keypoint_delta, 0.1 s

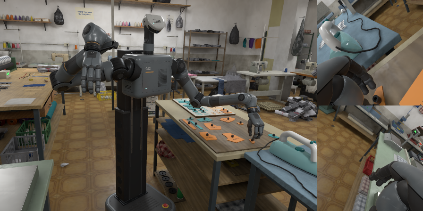R -231 185 870, 0 100 0, 13 0 -99, 96, tips 17 -13 122, 29 106 123, 6 107 125, -18 107 121. L 585 535 1279, -1 100 0, -26 0 96, 27, tips 17 -25 123, 25 -68 125, 6 -68 124, -13 -41 66. Base. Camera 583, 1 28 96, 100 -4 0

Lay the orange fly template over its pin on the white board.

R500500500 L500503499500499500500499500t500501500i500500500m500499500r500500499 B500500500
